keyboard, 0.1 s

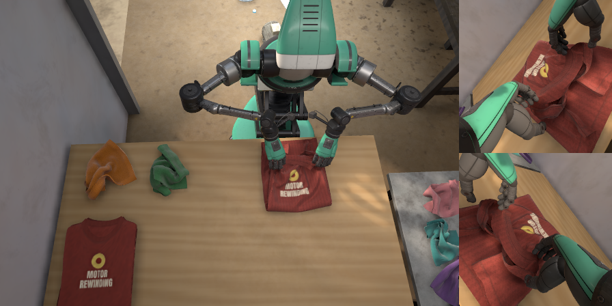R 200 1309 548, -4 100 5, 42 6 -91, 47, tips 15 16 124, 21 78 125, 4 78 125, -13 78 122, -28 80 109. L 384 1312 560, 3 100 6, 37 -6 93, 46, tips 14 -16 124, 21 -78 125, 4 -78 125, -13 -79 122, -28 -80 109. Base. Camera 2176, 0 92 40, 100 0 0

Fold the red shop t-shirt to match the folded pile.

R> r4 s2 i1 L> r5 s3 i1
